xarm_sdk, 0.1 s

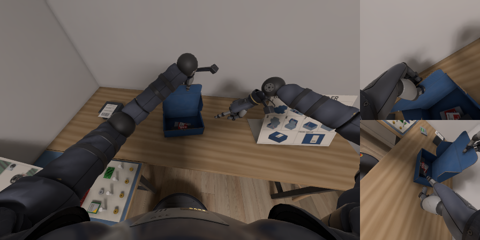R 505 -297 167, -6 -20 -98, 28 94 -21, 0, tips 30 83 86, 27 147 93, 5 40 64, -9 38 59, -21 38 55. L 646 -46 269, 9 1 -100, -100 3 -9, 0, tips 15 -38 124, 21 -52 126, 4 -51 125, -13 -48 121, -27 -49 109. Base. Head -1 52. Camera 124 -1 664, 61 -1 -79, -1 -100 0
right.set_servo_cartesian([505.2, -297.1, 166.6, -167.8, 0.1, 163.3])
right.set_gripper_position(0)
right.move_thumb(30.2, 83.2, 86.2)
right.move_index(27.4, 147.0, 92.7)
right.move_middle(5.5, 40.3, 64.0)
right.move_ring(-9.5, 37.9, 58.5)
right.move_little(-20.9, 37.7, 54.6)
left.set_servo_cartesian([646.1, -46.5, 269.3, -174.8, 0.5, -91.6])
left.set_gripper_position(0)
left.move_thumb(14.7, -38.0, 123.8)
left.move_index(20.6, -51.5, 125.6)
left.move_middle(3.7, -50.8, 124.7)
left.move_ring(-12.6, -48.2, 121.4)
left.move_little(-27.2, -49.0, 108.7)
base.move(0.0, 0.0, 0.0)
head.move(-0.6, 52.2)

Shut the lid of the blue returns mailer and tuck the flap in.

right.set_servo_cartesian([497.3, -299.2, 166.4, -167.9, 0.1, 162.9])
right.move_index(27.2, 146.9, 92.9)
right.move_middle(5.5, 40.4, 64.0)
right.move_ring(-9.4, 38.2, 58.3)
right.move_little(-20.6, 37.8, 54.4)
left.set_servo_cartesian([638.3, -49.6, 269.1, -174.9, 0.5, -92.1])
left.move_thumb(14.9, -55.9, 116.8)
left.move_index(20.2, -40.1, 120.9)
left.move_middle(3.9, -48.6, 123.7)
left.move_ring(-12.1, -46.0, 120.4)
left.move_little(-27.1, -49.1, 108.7)
base.move(6.6, 0.0, 0.2)
